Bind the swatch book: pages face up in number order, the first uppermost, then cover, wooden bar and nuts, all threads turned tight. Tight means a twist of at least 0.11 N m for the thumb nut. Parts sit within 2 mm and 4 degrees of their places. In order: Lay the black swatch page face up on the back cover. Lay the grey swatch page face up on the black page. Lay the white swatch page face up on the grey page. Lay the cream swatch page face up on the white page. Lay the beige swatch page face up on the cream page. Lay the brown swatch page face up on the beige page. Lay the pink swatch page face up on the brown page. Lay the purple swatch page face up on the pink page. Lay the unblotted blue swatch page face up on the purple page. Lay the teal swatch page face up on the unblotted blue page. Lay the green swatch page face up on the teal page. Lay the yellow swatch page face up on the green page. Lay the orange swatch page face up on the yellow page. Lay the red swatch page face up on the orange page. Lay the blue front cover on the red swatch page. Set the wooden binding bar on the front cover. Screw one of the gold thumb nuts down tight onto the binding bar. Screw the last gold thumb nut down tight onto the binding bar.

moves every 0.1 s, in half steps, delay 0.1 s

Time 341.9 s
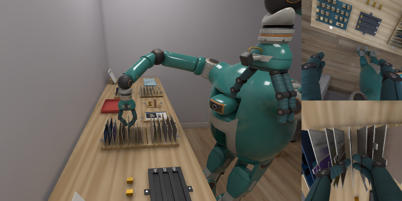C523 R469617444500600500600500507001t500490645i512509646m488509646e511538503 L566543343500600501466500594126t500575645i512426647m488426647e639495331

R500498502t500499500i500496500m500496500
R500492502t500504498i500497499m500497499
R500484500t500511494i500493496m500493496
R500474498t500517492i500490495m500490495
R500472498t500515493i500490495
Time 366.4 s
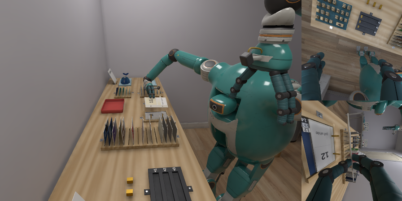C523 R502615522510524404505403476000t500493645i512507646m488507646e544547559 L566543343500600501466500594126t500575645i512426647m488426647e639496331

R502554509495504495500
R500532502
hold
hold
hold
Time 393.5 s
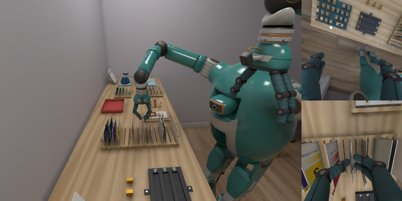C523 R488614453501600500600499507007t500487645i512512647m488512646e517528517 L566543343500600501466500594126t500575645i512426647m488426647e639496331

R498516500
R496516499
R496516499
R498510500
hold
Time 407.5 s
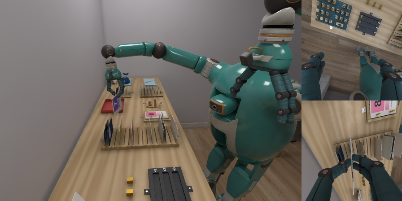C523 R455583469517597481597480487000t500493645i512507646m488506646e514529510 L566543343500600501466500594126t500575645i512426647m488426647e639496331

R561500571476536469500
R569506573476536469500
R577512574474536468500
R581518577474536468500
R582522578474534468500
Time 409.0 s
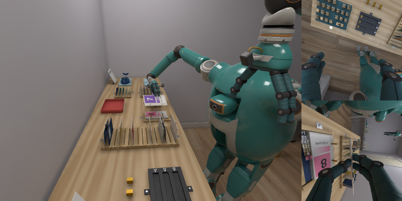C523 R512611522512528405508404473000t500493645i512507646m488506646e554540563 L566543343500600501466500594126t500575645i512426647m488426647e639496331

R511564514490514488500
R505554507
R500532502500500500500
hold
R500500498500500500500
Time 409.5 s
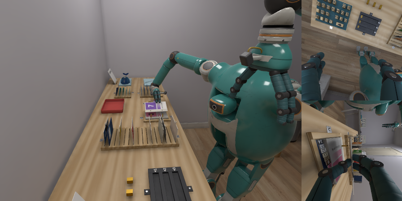C523 R513623524508523403501403477000t500493645i512507646m488506646e548548562 L566543343500600501466500594126t500575645i512426647m488426647e639496331

hold
R500500498
R503502484500500502500
R503504472499498504500
R503506474499498504500
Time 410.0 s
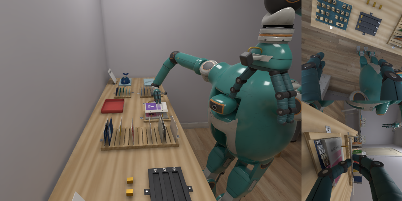C523 R514623521508522403503402478000t500493645i512507646m488506646e548547562 L566543343500600501466500594126t500575645i512426647m488426647e639496331

R501506484
R502508492
R500510498
R500512500
R500514500
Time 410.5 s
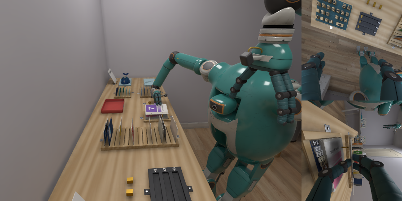C523 R514626519508522403504402478000t500493645i512507646m488506646e547549561 L566543343500600501466500594126t500575645i512426647m488426647e639496331

R500516500
R500518500
R500522500e487514491
R500520500e485514491
R500512500
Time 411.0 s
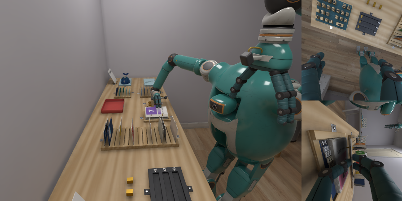C523 R514630518508522403504402478000t500493645i512507646m488506646e544553559 L566543343500600500466500594126t500575645i512426647m488426647e640495331

hold
hold
hold
R500498500t500510495i500491496m500491496
R500498502t500504499i500497499m500497499
R498496510t500499500i500501500m500501500
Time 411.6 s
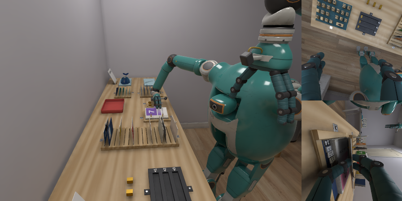C523 R514631519508522403504402478000t500493645i512507646m488507646e544553559 L566543343500600501466500594126t500575645i512426647m488426647e639495331

R498494520t500498500i500502500m500502500
R498488530t500497499i500503499m500503499
R498480530502498502500t500501499i500499499m500499499
R496462511510486512500t500498500i500502500m500502500
R496446491520472522500i500502500m500503500
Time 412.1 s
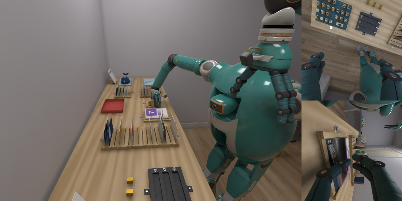C523 R514627525509524403506403477001t500490645i512509646m488508646e546549561 L566543343500600500466500594126t500575645i512426647m488426647e639495331

R497446475525466529500t500497501i500503501m500503501
R497456465526464532500
R496462456527462530500
R496466448527462530500m500501500
R498470440526464532500
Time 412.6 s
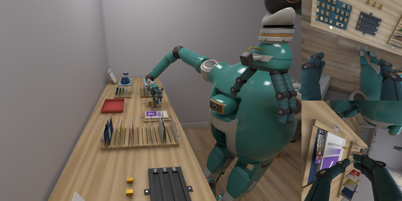C523 R513615516528551419542417462007t500488645i512511647m488512647e555536563 L566543343500600500466500594126t500575645i512426647m488426647e639495331

R497474432526464532500
R498476428527464530500
R496478426529464530500
R497482422526464532500
R498486418526464532500
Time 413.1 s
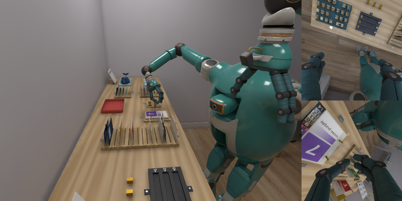C523 R512608497532578447576445464007t500487645i512511647m488512647e553534561 L566543343500600500466500594126t500575645i512426647m488426647e639495331

R498490418526464532500e444494462
R498492418527464530500e434490452
R499494420527464530500e430488441
R499498422526464532500
R501502425526464532500
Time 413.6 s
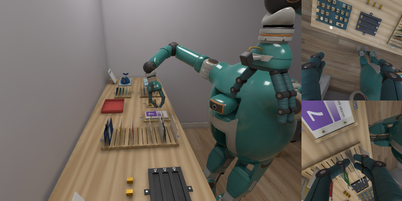C523 R511606474519596479596478485007t500487645i512511647m488512647e535531547 L566543343500600500466500594126t500575645i512426647m488426647e639495331

R500504427525466529500
R502506427520472522500
R503510431513482515500
R502508458506492509500
hold
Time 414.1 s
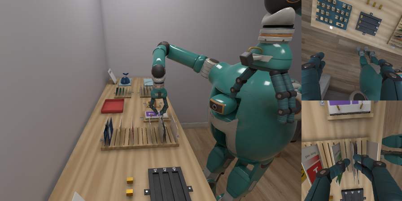C523 R511608455501600500600499507007t500487645i512511647m488512647e520529526 L566543343500600500466500594126t500575645i512426647m488426647e639495331

hold
hold
hold
hold
R502516498500500498500
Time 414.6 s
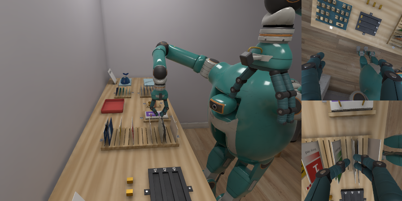C523 R511608454500600500600500508007t500487645i512511647m488512647e520529526 L566543343500600501466500594126t500575645i512426647m488426647e639495331

R504532499498498498500e494510491
R504530493
R504518482500500500500
R502514480
R500514482
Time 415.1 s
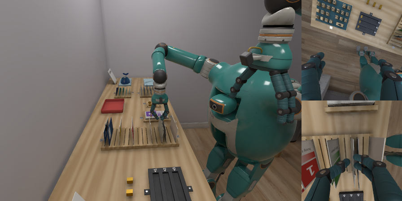C523 R512614452501600500600499508007t500487645i512511647m488512647e518532522 L566543343500600501466500594126t500575645i512426647m488426647e639495331

R498514487
R498514491
hold
hold
Rt500504500i500496500m500496500
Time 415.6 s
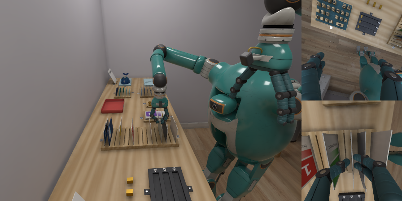C523 R512617449501600500600499508007t500487645i512511647m488512647e516533520 L566543343500600501466500594126t500575645i512426647m488426647e639495331

Rt500505500i500495500m500495500
Rt500505500i500495500m500495500
Rt500505500i500495500m500495500
Rt500503499i500497499m500498499
Rt500509495i500493496m500494497
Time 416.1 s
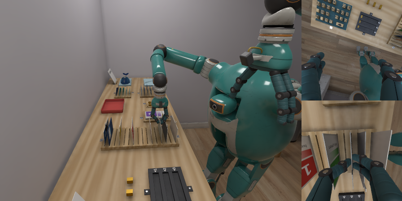C523 R512617449501600500600499508000t500492646i512507647m488508647e516533520 L566543343500600501466500594126t500575645i512426647m488426647e639495331

Rt500514492i500488494m500490495
Rt500515492i500488494m500489495
Rt500515492i500487494m500489495
R500496500
R500490500m500489495
R498480500
R498472500
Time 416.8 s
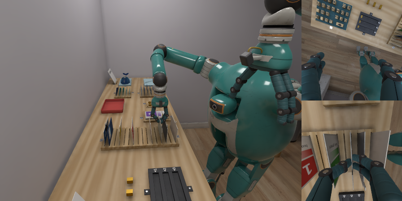C523 R512615449501600500600499508000t500493645i512507646m488507646e517532520 L566543343500600501466500594126t500575645i512426647m488426647e639495331

R500470500
R500476500
R500486500
hold
hold
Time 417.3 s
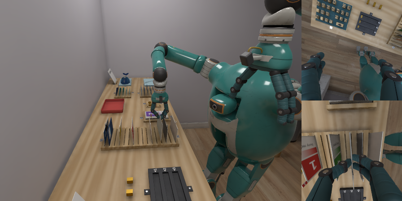C523 R512609449501600500600499508000t500493645i512507646m488507646e518530521 L566543343500600501466500594126t500575645i512426647m488426647e639495331

hold
R499460506
R497420516500500502500
R497404538e538460544
R496410560500502498500e548466565
R495432575492512490500e556488578
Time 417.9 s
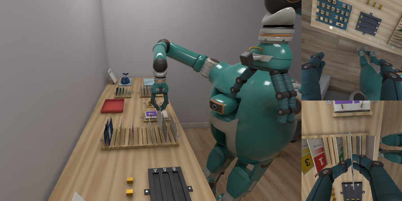C523 R511592455500600500600500508000t500493645i512507646m488507646e526522531 L566543343500600501466500594126t500575645i512426647m488426647e639495331

R495460578485522481500
R494480572479530473500
R495492564475534471500
R496500562476534469500
R498506563476534469500
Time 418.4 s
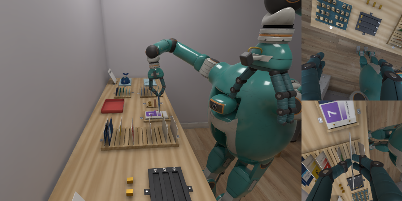C523 R510584475518596479597478485000t500493645i512507646m488507646e542527552 L566543343500600501466499594126t500575645i512426647m488426647e639495331

R499510565476536469500
R499514567476536469500
R499520567475536471500
R501524567475536471500
R501528567475534471500
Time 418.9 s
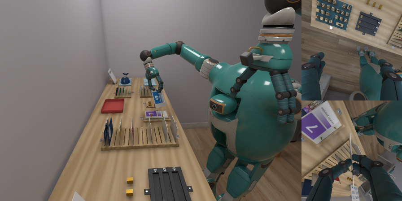C523 R510588493532579448576446465000t500493645i512507646m488507646e557532562 L566543343500600501466499594126t500575645i512426647m488426647e639495331

R501532566475534471500
R500538563476536469500
R500542561474536468500
R501546557474536468500
R502548551475534471500
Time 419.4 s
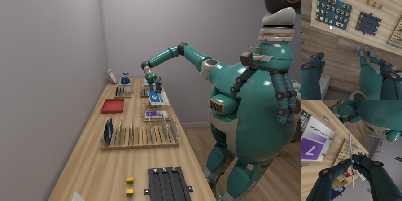C523 R510598511529553421543419461000t500493645i512507646m488507646e560534565 L566543343500600501466500594126t500575645i512426647m488426647e639495331

R501554545475534471500
R500558543475536471500
R501562535477534473500
R501566527480530476500
R501562516487518485500
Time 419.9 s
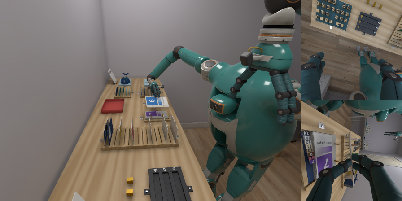C523 R511614522512527405508404474000t500493645i512507646m488507646e550543562 L566543343500600501466500594126t500575645i512426647m488426647e639495331

R500554508495508493500
R500532502
hold
hold
hold
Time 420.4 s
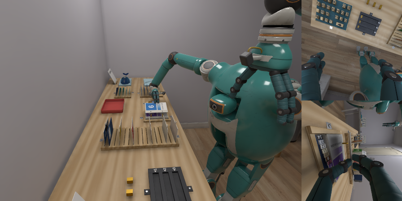C523 R511623524508523403502403477000t500493645i512507646m488507646e545549560 L566543343500600501466500594126t500575645i512426647m488426647e639495331

R498498487
R500498478500498502500
R502500482
R500504490
R499508494
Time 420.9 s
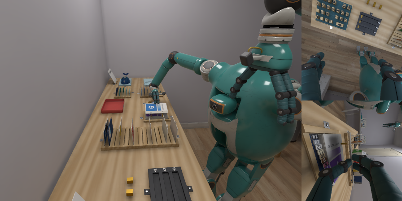C523 R511623520508523403503403477000t500493645i512507646m488507646e545548560 L566543343500600501466500594126t500575645i512426647m488426647e639495331

R500510498
R500512500
R500514500
R500516500
R500518500
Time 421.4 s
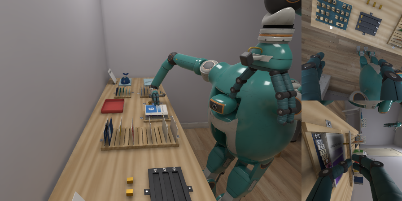C523 R511626520508523403503403477000t500493645i512507646m488507646e544551559 L566543343500600501466500594126t500575645i512426647m488426647e639495331

R500518500
R500516502
R500512500
hold
hold
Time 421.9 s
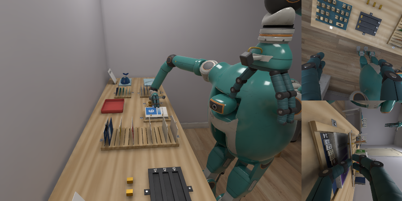C523 R511630520509523403503403478000t500493645i512507646m488507646e542554558 L566543343500600501466500594126t500575645i512426647m488426647e639495331

hold
R500498502t500507497i500493497m500494497
R500496502t500501500i500499500m500499500
R498494510t500499500i500502500m500502500
R498494520t500498500i500503500m500503500
R498490530t500497499i500504499m500504499
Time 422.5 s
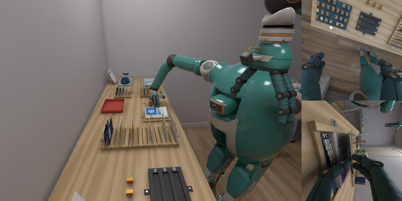C523 R511629521508523403503403477000t500491646i512508647m488509647e543554559 L566543343500600501466500594126t500575645i512426647m488426647e639495331

R498482530500498500500t500501500i500499500m500499500
R499464514508486510500t500498500i500502500m500502500
R504450493518474522500t500498500
R509450477523468527500t500497500
R511458467523466529500
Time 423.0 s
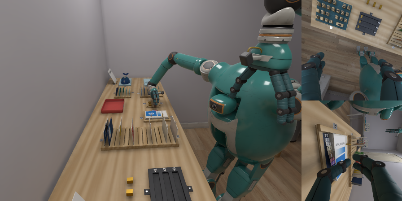C523 R511621524518533407516406470005t500489645i512511647m488511646e548543561 L566543343500600500466500594126t500575645i512426647m488426647e639495331

R512464458523466529500i500501500
R516468450523466527500t500499500
R519470445525466527500
R520474439525466529500
R521476433523466529500
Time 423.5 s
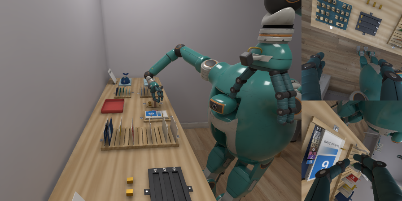C523 R515612512532560426551424461008t500487645i512512647m488512646e559534564 L566543343500600500466500594126t500575645i512426647m488426647e639495331

R524480429523468527500
R525482425525468527500
R523484423525466529500
R524488421523466529500
R524490421523468527500
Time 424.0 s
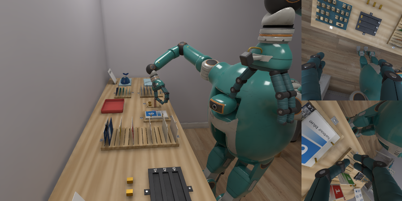C523 R521607491531583453581451467008t500487645i512512647m488512646e557532563 L566543343500600500466500594126t500575645i512426647m488426647e639495331

R524492421523468527500
R523496423523466529500e428494453
R521498425523466529500
R519498426525468527500
R518502430523468527500
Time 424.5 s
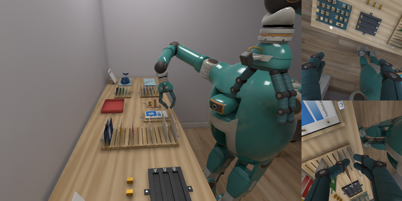C523 R528605470517597482597481488008t500487645i512512647m488512646e535531547 L566543343500600500466500594126t500575645i512426647m488426647e639495331

R516504432521470527500
R513508433516476522500e430488390
R512510437510486512500e448490402
R508506461505494505500
hold
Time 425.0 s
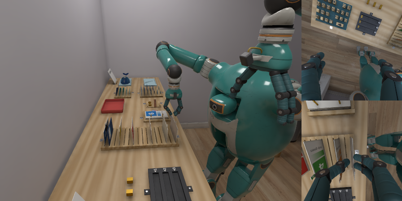C523 R532607451501600500600499508008t500487645i512512647m488512646e519529522 L566543343500600500466500594126t500575645i512426647m488426647e639496331

hold
hold
hold
hold
R502518498
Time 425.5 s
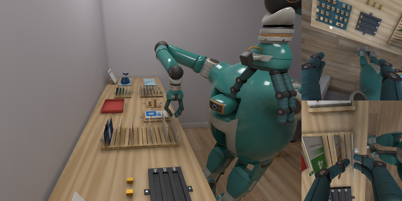C523 R532607451501600500600499508008t500487645i512512647m488512646e519529522 L566543343500600501466500594126t500575645i512426647m488426647e639496331

R505534497500502502500
R505530497
R502518498
R500514500
R500514500
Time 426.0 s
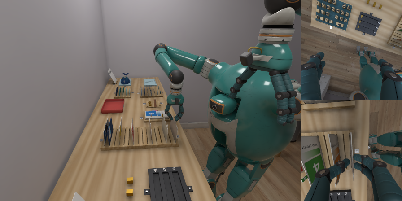C523 R532613450500600500600500507008t500487645i512512647m488512646e517532520 L566543343500600501466500594126t500575645i512426647m488426647e639496331

R500516500
R500516500
hold
R500502500
Rt500504500i500496500m500497500
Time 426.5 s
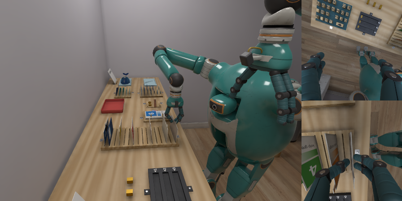C523 R532617450500600500600500507008t500487645i512512647m488512646e516534520 L566543343500600501466500594126t500575645i512426647m488426647e639496331

Ri500495500m500496500
Rt500504500i500495500
Rt500504500i500495500m500496500
Rt500502500i500496500m500496500
R500496500t500502499i500498499m500499500
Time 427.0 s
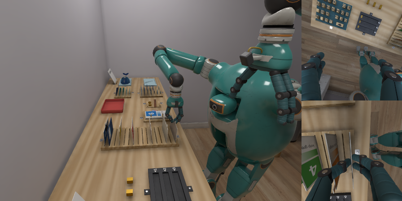C523 R532617451500600500600500507000t500491646i512507647m488508647e516534520 L566543343500600501466500594126t500575645i512426647m488426647e639496331

R500490500t500508496i500494497m500495498
R500480500t500514492i500490494m500491495
R500472500t500515492i500488494m500489494
R500472500t500515493
R500476500
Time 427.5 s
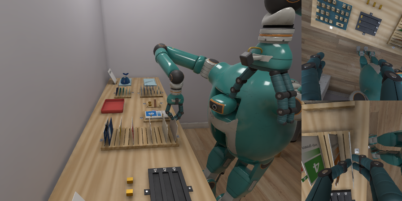C523 R532611450500600500600500507000t500492644i512506646m488506646e517531521 L566543343500600501466500594126t500575645i512426647m488426647e639495331

R500486500
Ri500488495
hold
hold
R498458508
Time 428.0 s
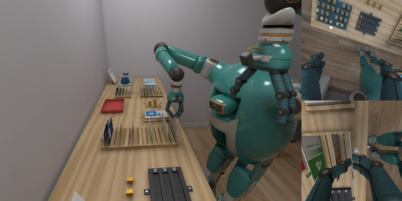C523 R532609450500600500600500507000t500493645i512506646m488507646e518530521 L566543343500600501466500594126t500575645i512426647m488426647e639496331

R498418518e532456533
R497406544e553452563
R494418570500500498500
R492444590496508491500
R490468594489516486500
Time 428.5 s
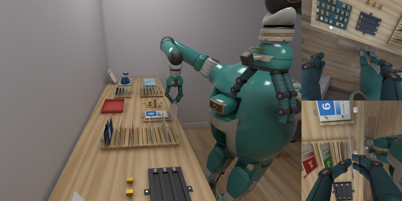C523 R531588465502600498600498504000t500493645i512506646m488507646e533523541 L566543343500600501466499594126t500575645i512426647m488426647e639495331

R488486581482524478500
R485498564477532473500
R482506558476536469500
R478510559476536469500
R478512561476536469500
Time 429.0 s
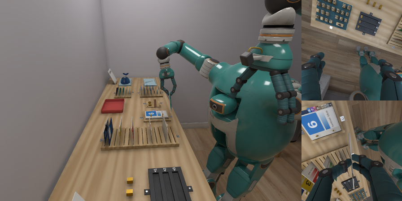C523 R527587485523593473593471479000t500493645i512506646m488507646e557530562 L566543343500600501466499594126t500575645i512426647m488426647e639495331

R478516561475536471500
R476520560475534471500
R474522560475534471500
R472526560475536471500
R472532558476536469500
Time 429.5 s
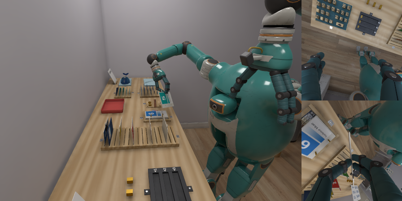C523 R520593501533574442570440462000t500493645i512506646m488507646e567532566 L566543343500600501466499594126t500575645i512426647m488426647e639495331

R475534556476534469500
R477538553474536468500
R478542551473536470500
R480544547475536471500
R482546541476536469500
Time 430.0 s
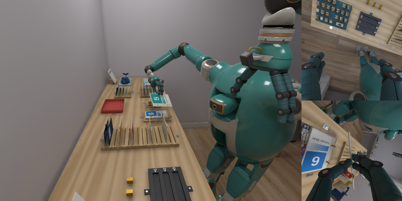C523 R514603516527547416535414463000t500493645i512506646m488507646e561534565 L566543343500600501466500594126t500575645i512426647m488426647e639495331

R484550538475536471500
R487556532475536471500
R491558527477532473500
R495558517485522483500e462554488 Le502500500
R498554510493510493500e475550493
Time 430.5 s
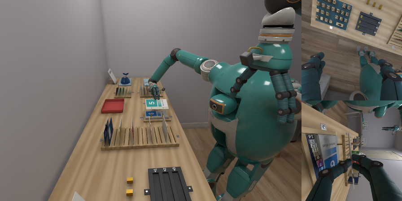C523 R511619524509523403503403477000t500493645i512506646m488507646e548546561 L566543343500600501466500594126t500575645i512426647m488426647e639495331

R499532504
hold
R500500498
hold
R500500498
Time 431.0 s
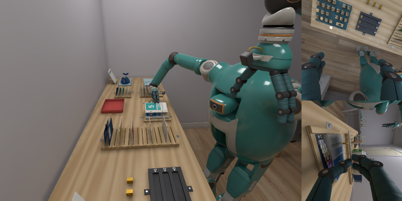C523 R511623524508522403502403478000t500493645i512506646m488507646e546549561 L566543343500600501466500594126t500575645i512426647m488426647e639495331

R500500488500500498500
R500500478
R500502480
R500504488
R501506496
